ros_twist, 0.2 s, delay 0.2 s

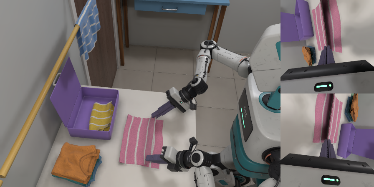R 497 -110 41, 73 26 -63, 66 0 76, 2. L 498 123 41, 73 -26 -63, -65 0 -76, 2. Base. Camera 466 662 1054, 9 -66 -74, -99 -13 0

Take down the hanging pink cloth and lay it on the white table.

right_twist: {linear: {x: -0.035, y: 0.000, z: -0.024}, angular: {x: 0.00, y: 0.00, z: 0.00}}
right_gripper: {position: 0.000}
left_twist: {linear: {x: -0.034, y: -0.001, z: -0.025}, angular: {x: 0.00, y: 0.00, z: 0.00}}
left_gripper: {position: 0.000}
cmd_vel: {linear: {x: 0.000, y: 0.000}, angular: {z: 0.00}}
